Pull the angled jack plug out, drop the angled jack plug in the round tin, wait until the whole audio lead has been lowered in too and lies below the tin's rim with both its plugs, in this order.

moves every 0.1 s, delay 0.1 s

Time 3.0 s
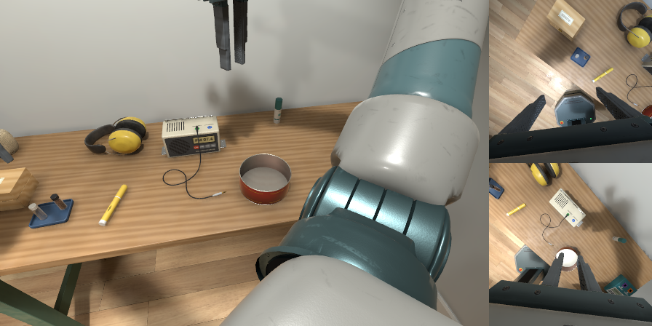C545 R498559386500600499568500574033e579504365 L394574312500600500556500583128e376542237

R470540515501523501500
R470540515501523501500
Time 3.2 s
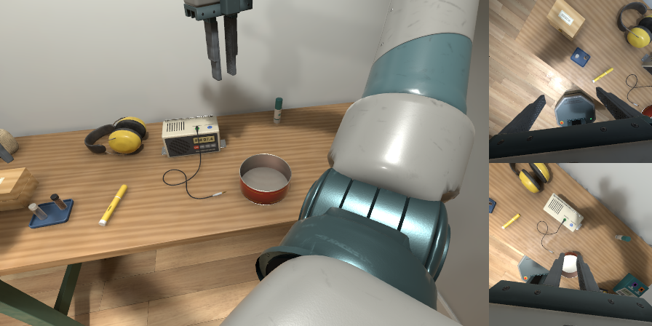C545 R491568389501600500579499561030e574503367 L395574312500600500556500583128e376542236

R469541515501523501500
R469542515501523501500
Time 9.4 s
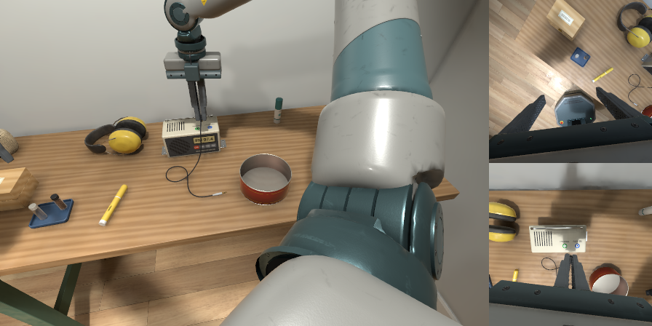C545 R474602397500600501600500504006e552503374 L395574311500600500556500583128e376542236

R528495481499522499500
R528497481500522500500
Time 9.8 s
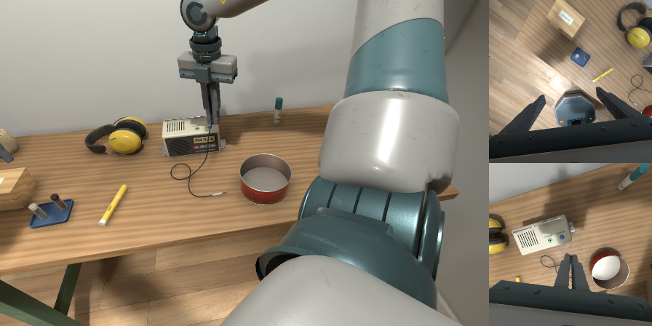C545 R484600390500600500596500473006e562501371 L395574312500600500556500583128e376542236

R530500479500522499500
R530500480500522499500
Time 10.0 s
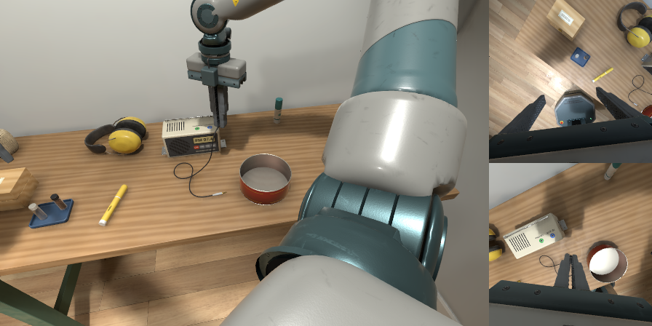C545 R488601388499600500593501464006e567501369 L395574312500600500556500583128e376542236

R530500480500522499500
R530500480500523499500
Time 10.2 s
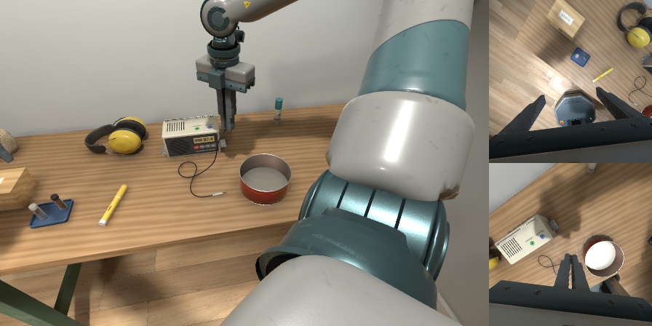C545 R495601384500600500586500448006e572500366 L395574312500600500556500583128e376542236

R530500480500523499500e520490483
R529500479500522500500e519489481
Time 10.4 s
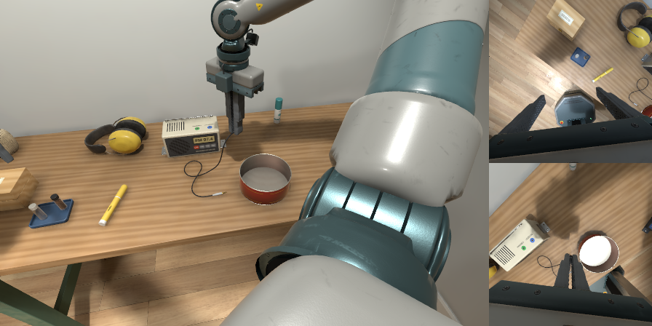C545 R499601381500600500580500440006e576499363 L395574312500600500556500583128e376542237

R529500479500522500500e518487480
R529500480500522500500e517487479
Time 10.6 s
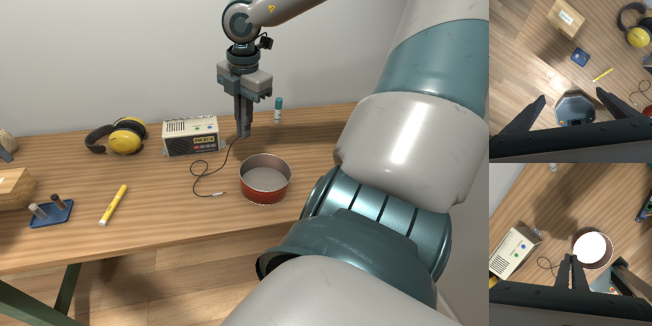C545 R504601378500600500570500429006e580497360 L395574312500600500556500583128e376542236

R530500480500522499500e516487478
R530501480500522499500e515487477
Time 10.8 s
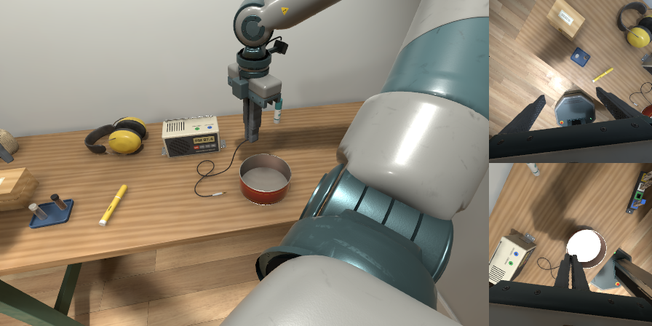C545 R510602374500600500557500418006e584495356 L395574312500600500556500583128e376542237

R529501480499522499500e514486477
R528503481499522500500e511486478
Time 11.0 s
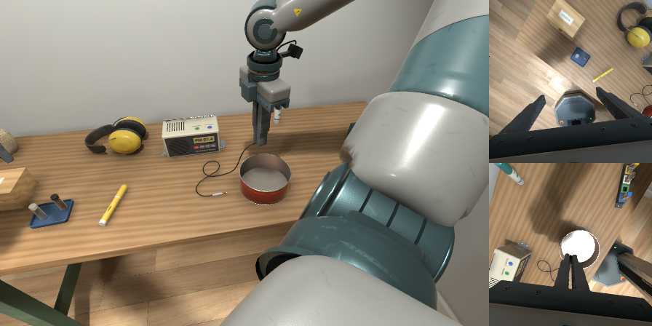C545 R514602371500600500549500413006e587492351 L395574312500600500556500583128e376543237

R523510484500521500500e505490486
R518519487500520500500e498495496
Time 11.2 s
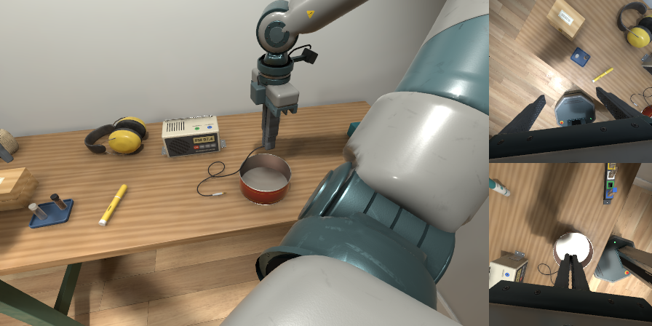C545 R519602368500600500536500407006e589489347 L395574312500600500556500583128e376542237

R511530491500519499500
R507538495500518499500
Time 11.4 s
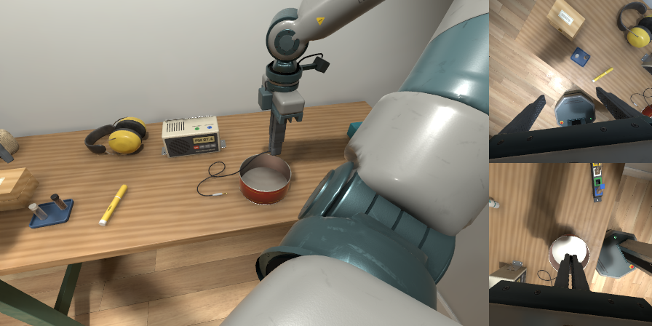C545 R523605366500600500524500403006e590488345 L394574312500600500556500583128e376543237

R503544498500517500500
R501545498500516500500
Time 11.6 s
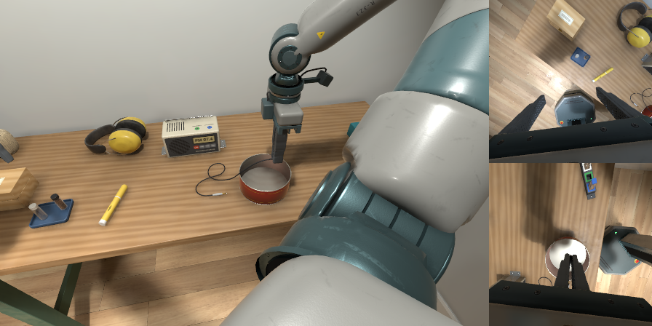C545 R525612364501600500509499400006e587489348 L394574312500600500556500583128e376542237

R501542498501515500500
R501536498501513500518
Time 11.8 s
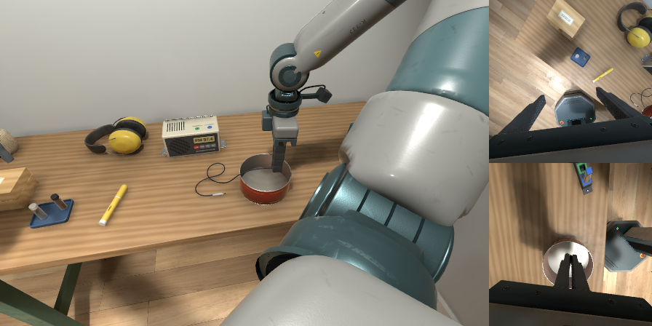C545 R526621364501600499499499400006e585493354 L394574312500600500556500583128e376542237

R500523498501509501500
hold
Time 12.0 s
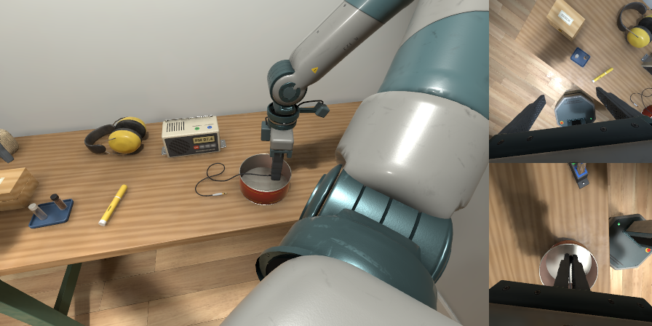C545 R526626364501600499492499400007e583498359 L395574312500600500556500583128e376542237

hold
hold
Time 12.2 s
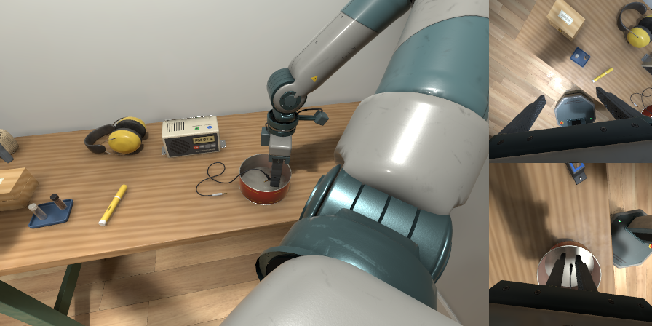C545 R526630364500600499487499401024e583500360 L395574312500600500556500583128e376542236

hold
hold
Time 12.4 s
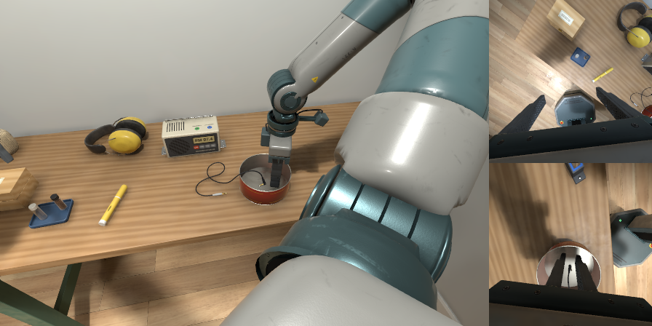C545 R526631364500600500487500401024e583500361 L395574312500600500556500583128e376542237

hold
R501485499
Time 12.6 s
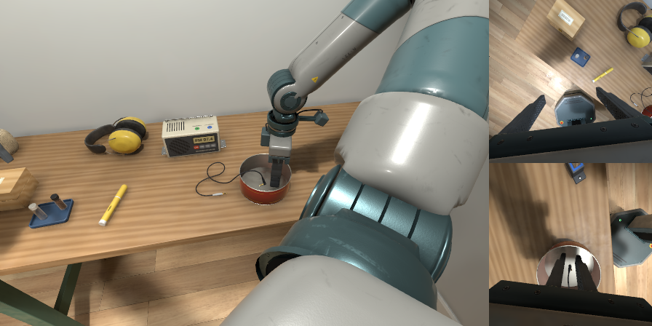C545 R526631364500600500487500401024e583500361 L394574312500600500556500583128e376542237

R500469499
R498453498500499500500
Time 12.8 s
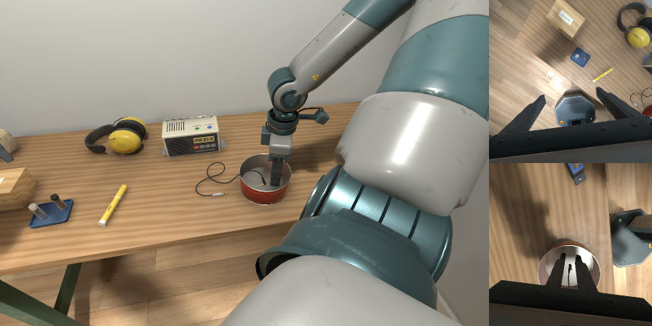C545 R526630364500600500487500401024e583499360 L394574312500600500556500583128e376542236

R493447497500498500496e503468469
R478455494500495500500e493477484
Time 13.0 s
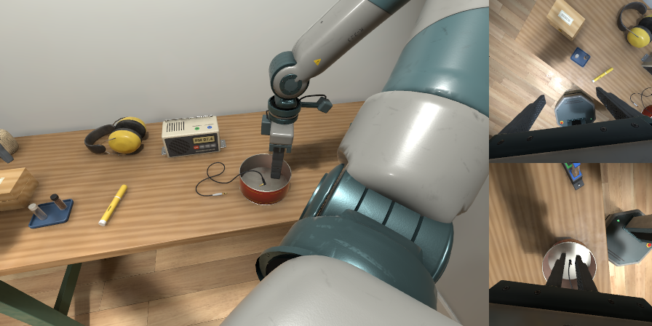C545 R525620364500600500487500401024e584493354 L395574312500600500556500583128e376542237

R462468491500492500500
R450485489500489500500
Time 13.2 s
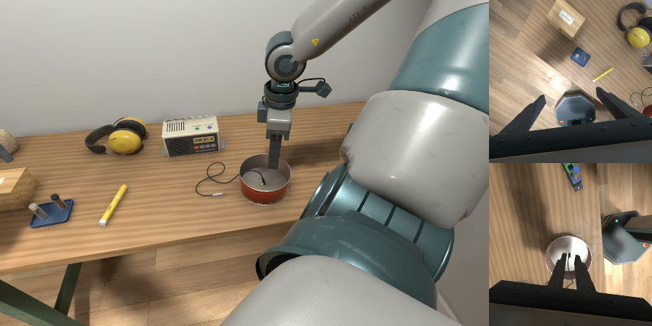C545 R523613364500600500489500401020e584488350 L394574312500600500556500583128e376542237

R445498488499488500500e452504531
R443506487499488500500
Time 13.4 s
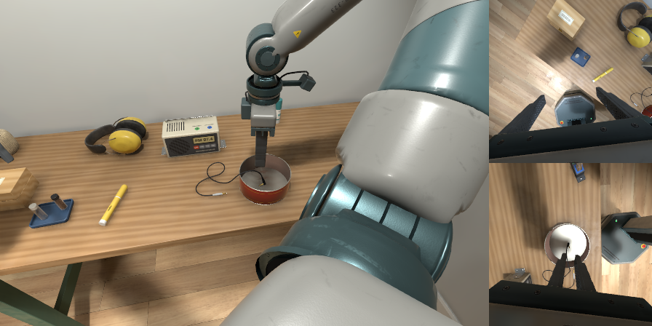C545 R512609362501600501497501400020e578487353 L394574312500600500556500583128e376542237

R445512487500488500500
R451520488500489501500
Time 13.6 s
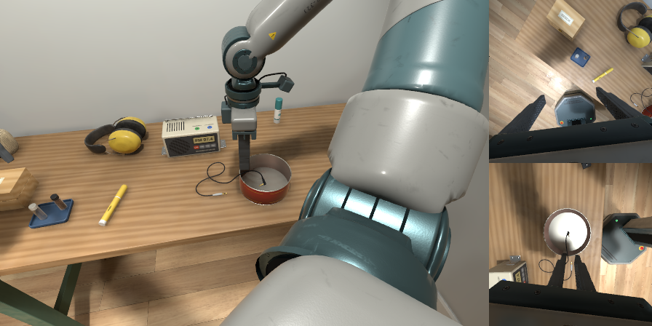C545 R502611359501600500505500400020e568487358 L395574312500600500556500583128e376542237

R459528490500490502500e447520530
R471536492499493502500e460531532
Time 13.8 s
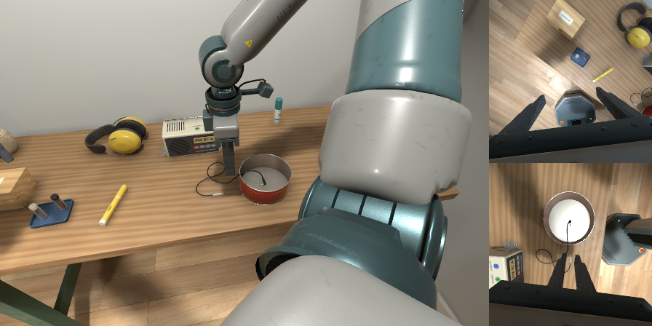C545 R494614357502600500512500401020e557488363 L395574312500600500556500583128e376542237

R481540494499495502500e467533529
R489539496e471529522
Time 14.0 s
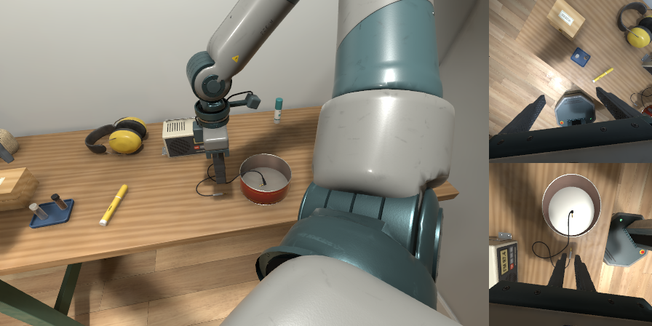C545 R489619357502600500515500401020e549492368 L395574312500600500556500583128e376542237

R494533497500498501500e475523516
R497520498
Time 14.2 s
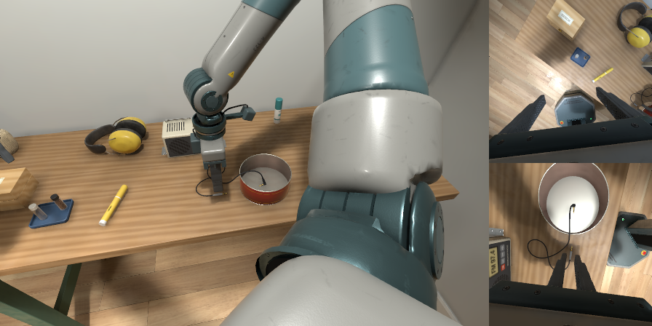C545 R487628356501600499517499402020e543497372 L395574312500600500556500583128e376542236

R499509498
hold
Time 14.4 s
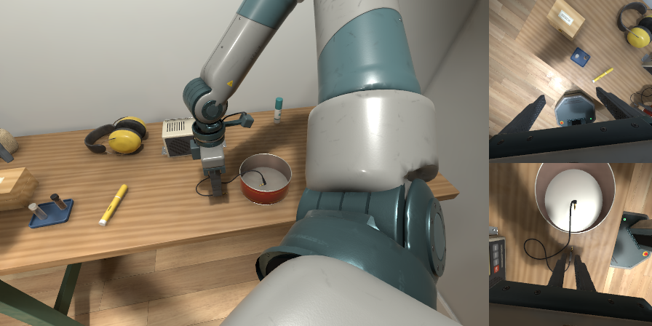C545 R486631356501600500518499402020e540500374 L395574312500600500556500583128e376542236

hold
hold
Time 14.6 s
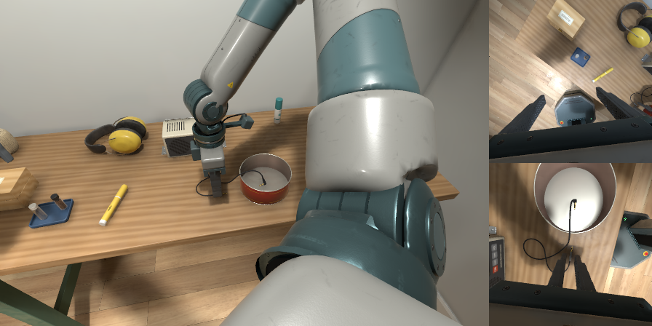C545 R486632356501600500518500402020e539501374 L395574312500600500556500583128e376542237

hold
R500501499
R500504498501500501500
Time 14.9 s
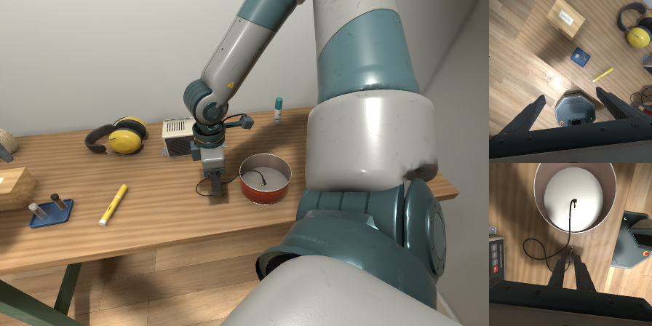C545 R486632356500600500518500402020e539501374 L395574312500600500556500583128e376542237

R500505498
R500506498
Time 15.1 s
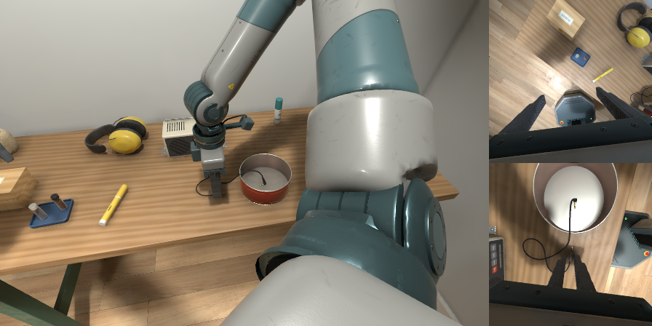C545 R486633356500600500518500402020e539501375 L395574312500600500556500583128e376542237

R500506498
R500506499
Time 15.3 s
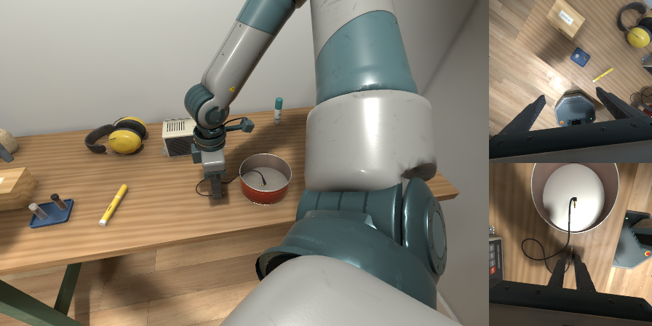C545 R486634355500600500518500402020e538502375 L395574312500600500556500583128e376542237

R500506499
R500506499
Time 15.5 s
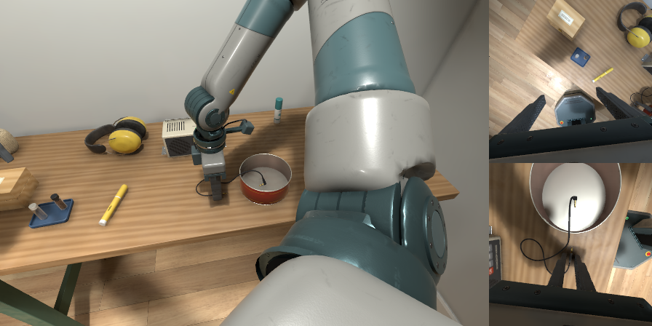C545 R486635355500600500518500402020e538503376 L395574312500600500556500583128e376542237

R500506499
R500507499
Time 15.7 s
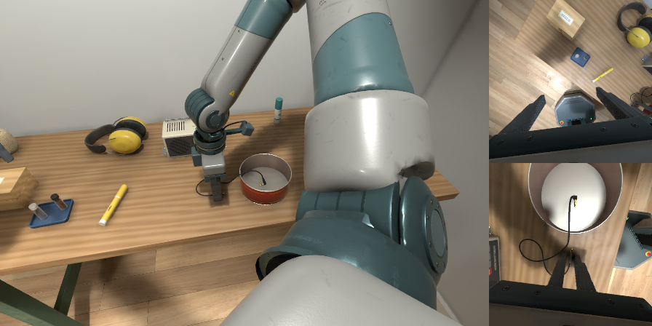C545 R486636355500600500518500402020e537504376 L395574312500600500556500583128e376542237

R500499499
hold
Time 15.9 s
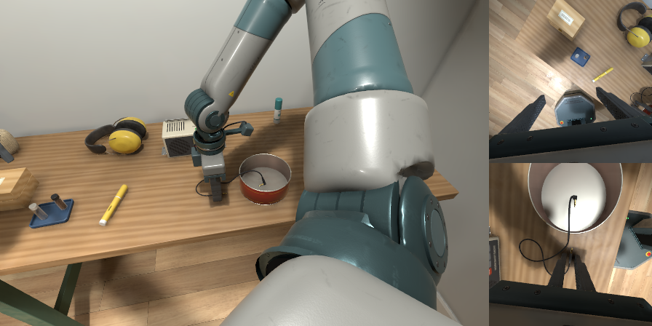C545 R486636356500600500518500402020e537504377 L395574312500600500556500583128e376542237

hold
hold
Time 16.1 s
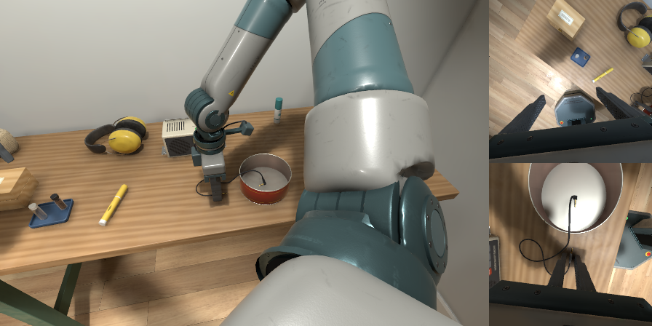C545 R486636355500600500518500402020e537504376 L395574312500600500556500583128e376542237

hold
hold
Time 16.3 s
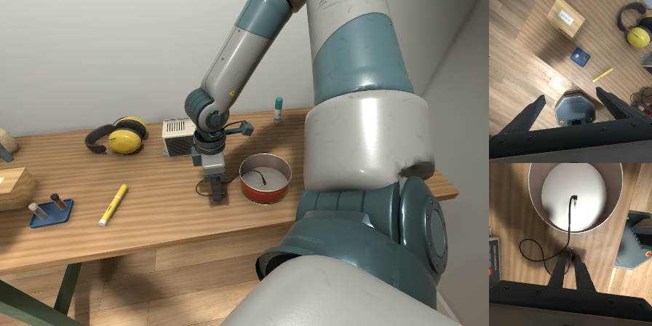C545 R486636355500600500518500402020e537504376 L395574312500600500556500583128e376542237

R501499499500500500480
hold
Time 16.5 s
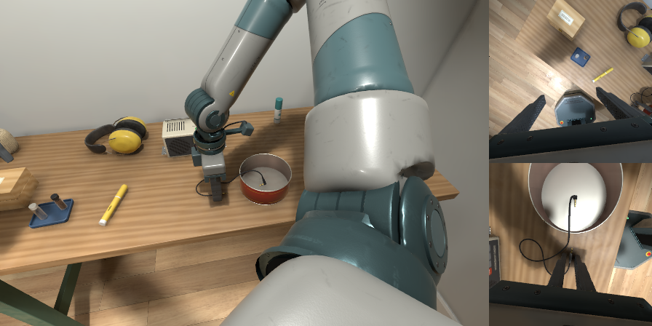C545 R486636355500600500518500402020e537504376 L395574312500600500556500583128e376542237

hold
R500499499
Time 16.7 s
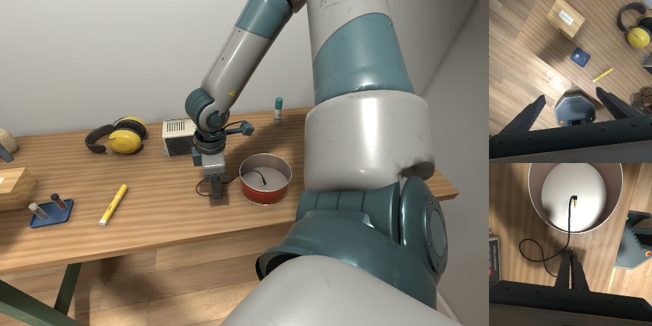C545 R486636355500600500518500402005e537504376 L395574312500600500556500583128e376542237

R500497499
R500491498
R500483498
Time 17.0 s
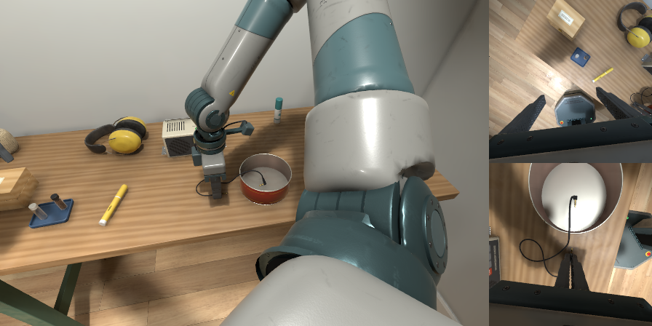C545 R486636355500600500518500402005e537504376 L395574312500600500556500583128e376542237

R501473498
R501470499
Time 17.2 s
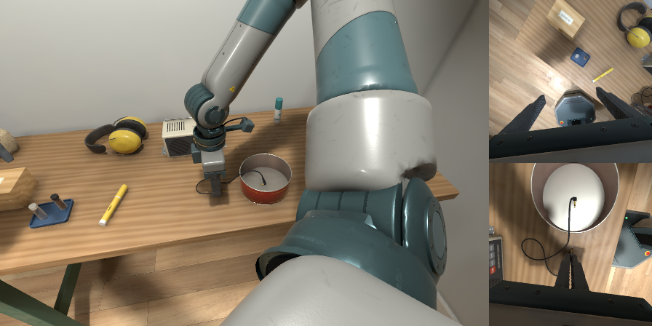C545 R486632355500600500518500402005e539502375 L395574312500600500556500583128e376542237

R500479499
R500490499
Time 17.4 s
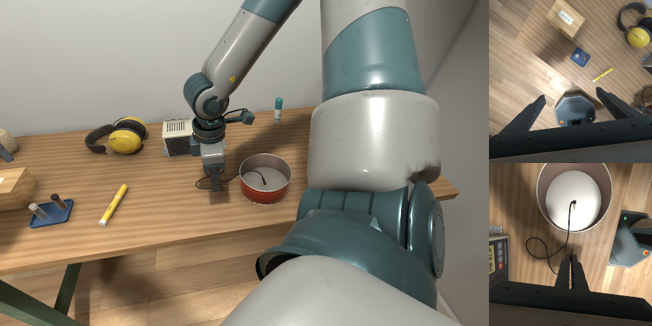C545 R486627355499600500518500402005e542499373 L395574312500600500556500583128e376542237

hold
R500499499
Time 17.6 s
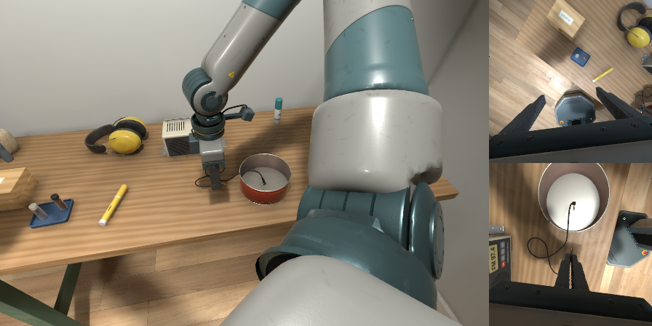C545 R486626355500600500518500402005e543498372 L395574312500600500556500583128e376542237

hold
hold
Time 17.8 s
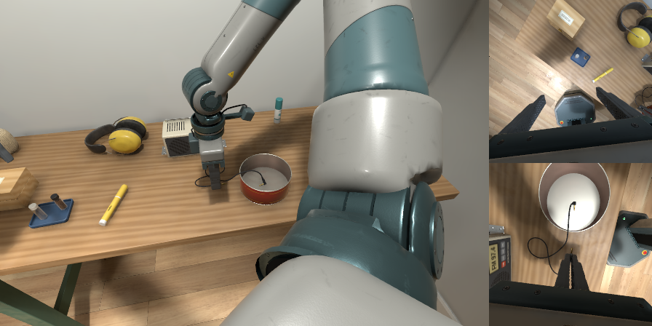C545 R486626355500600500518500402005e543498372 L395574312500600500556500583128e376542237

R505480501
R510462504
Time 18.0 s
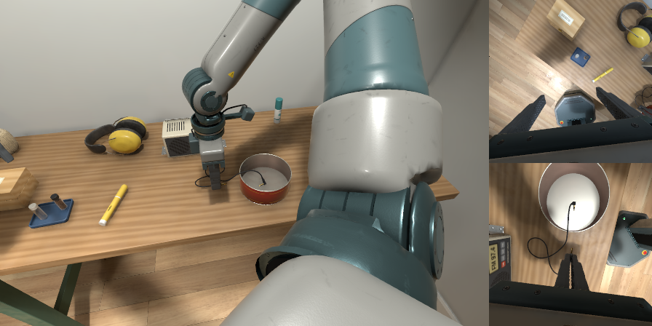C545 R486626355500600500518500402005e543498372 L395574312500600500556500583128e376542237

R514447506
R517443507
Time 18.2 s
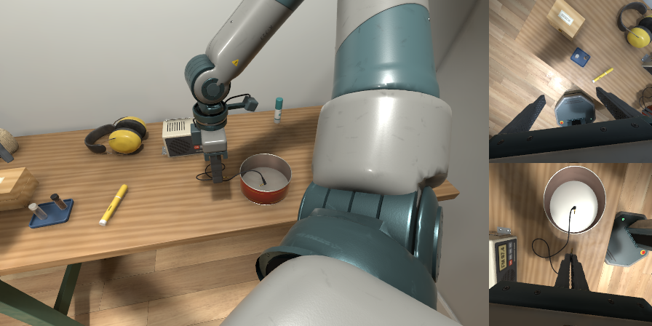C545 R488618356499600500518500402005e549495370 L395574312500600500556500583128e377542236

R519441508e547486475
R520442509499500499500e545489475
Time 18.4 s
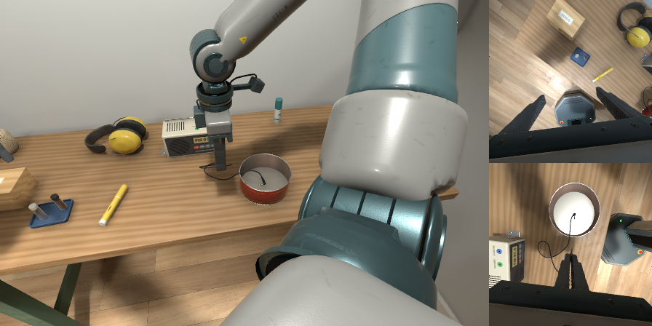C545 R490611358499600500518501402005e559493366 L395574312500600500556500583128e376542237

R522442510
R523443511498500498500
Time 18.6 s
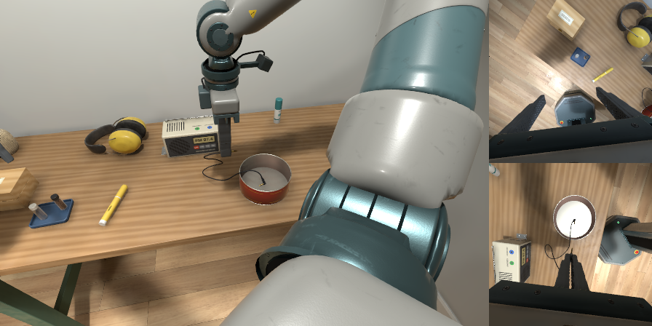C545 R493601360499600500518500402005e568491361 L395574312500600500556500583128e376542237

R525444511498500498500
R527445512497500498500
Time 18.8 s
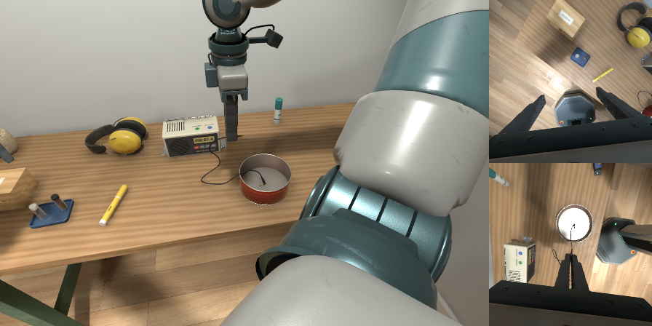C545 R498588362499600499518499402005e576490357 L395574312500600500556500583128e376543237

R528446513497500498500
R530447514497500498500
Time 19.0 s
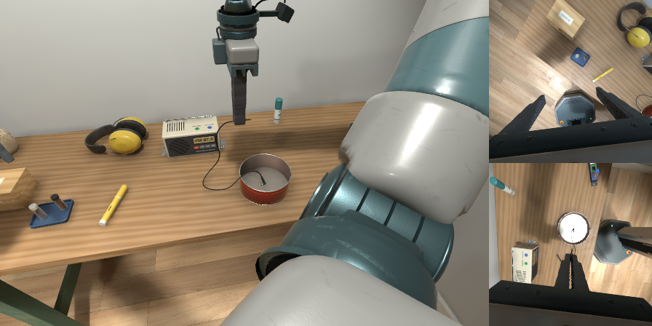C545 R503579365499600497518497402005e583490353 L395574312500600500556500583128e376542237

R531448514497500498500
R532449515497500498500e517498483
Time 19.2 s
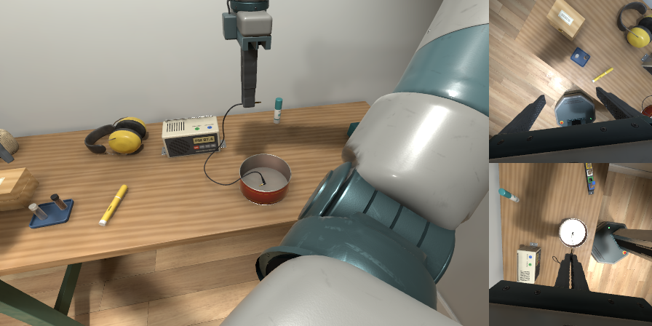C545 R508570367500600495518495402005e588491349 L395574312500600500556500583128e376542237

R534451516496500498500e513497485
R535452516496500498500
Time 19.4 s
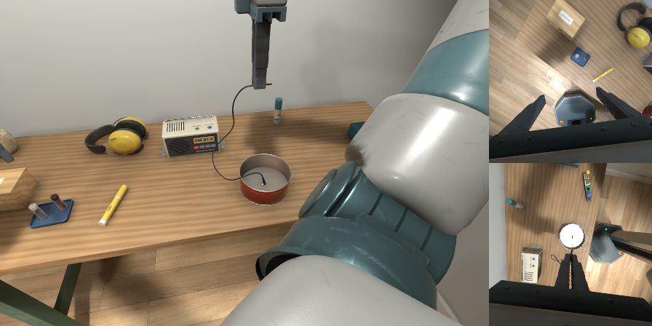C545 R512563369500600493519493402005e592491346 L395574312500600500556500583128e376542237

R536452517496500498500
R535453516496500498500
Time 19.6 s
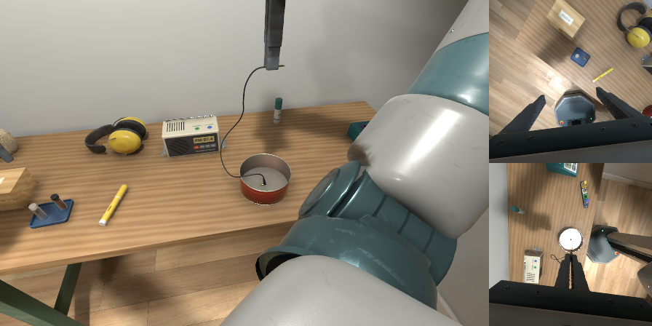C545 R519553373501599490519490402005e595491344 L394574312500600500556500583128e376542237

R531459514497500498500
R525467511497500498500
